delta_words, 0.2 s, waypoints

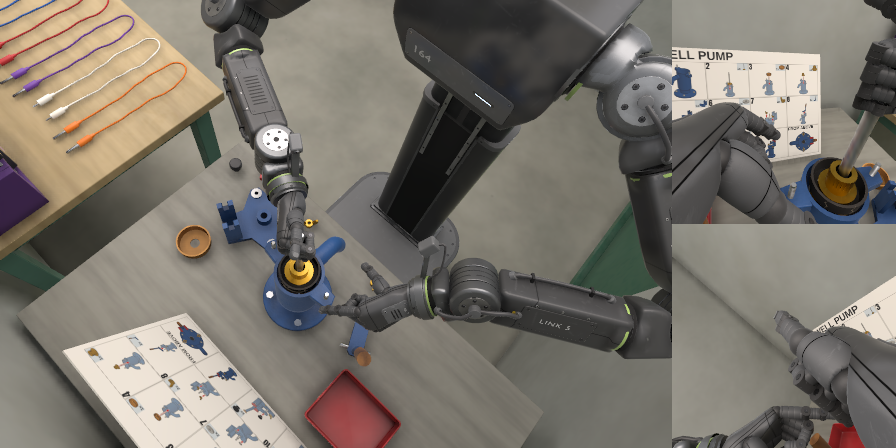R 48 603 198, 82 -2 -58, -58 -1 -82, 0, tips 55 80 66, 19 39 46, 4 37 43, -11 36 41, -24 32 46. L 80 694 176, -54 67 51, 69 0 73, 61, tips 13 11 103, 13 -89 104, 5 -36 62, -8 -33 56, -18 -33 50. Base. Camera 962, 9 92 38, 100 -9 0

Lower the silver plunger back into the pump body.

R down 10 away 2 tipaway 2 tipleft 1t499500500i500504501m500504502r500502497l500500498 L right 1 up 1 tipaway 0 open 1t500501500i500500500m500500500l500500500 B499500499
